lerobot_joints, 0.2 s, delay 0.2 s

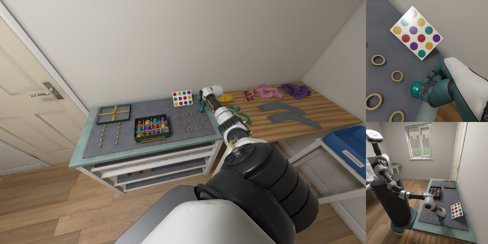R joints 27 45 53 43 -51 -6, 486 -642 80, 0 0 -100, 94 -34 0, 7, tips 15 31 124, 16 63 125, 7 43 74, -10 40 66, -21 39 59. Torso joints 447. Base. Head -42 49. Camera 50 -59 717, 49 -44 -75, -67 -74 0
{"j1.pos": 26.7, "j2.pos": 44.7, "j3.pos": 52.8, "j4.pos": 42.8, "j5.pos": -51.5, "j6.pos": -6.5, "grip.pos": 8, "thumb_x.pos": 15.4, "thumb_y.pos": 30.7, "thumb_z.pos": 124.1, "index_x.pos": 15.7, "index_y.pos": 63.2, "index_z.pos": 125.4, "middle_x.pos": 6.5, "middle_y.pos": 43.2, "middle_z.pos": 73.8, "ring_x.pos": -9.7, "ring_y.pos": 40.2, "ring_z.pos": 65.8, "little_x.pos": -21.4, "little_y.pos": 39.2, "little_z.pos": 59.4, "t1.pos": 447.5, "forward.pos": 0.0, "left.pos": 0.0, "turn_left.pos": 0.0, "pan.pos": -41.9, "tilt.pos": 48.8}

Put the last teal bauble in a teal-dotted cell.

{"j1.pos": 27.7, "j2.pos": 43.9, "j3.pos": 50.3, "j4.pos": 42.6, "j5.pos": -50.2, "j6.pos": -8.1, "grip.pos": 1, "thumb_x.pos": 15.4, "thumb_y.pos": 34.7, "thumb_z.pos": 124.1, "index_x.pos": 15.7, "index_y.pos": 58.2, "index_z.pos": 125.4, "middle_x.pos": 6.5, "middle_y.pos": 43.2, "middle_z.pos": 74.0, "ring_x.pos": -9.8, "ring_y.pos": 40.2, "ring_z.pos": 66.2, "little_x.pos": -21.3, "little_y.pos": 39.5, "little_z.pos": 59.5, "t1.pos": 447.5, "forward.pos": 0.1, "left.pos": 0.0, "turn_left.pos": 0.0, "pan.pos": -41.9, "tilt.pos": 48.8}
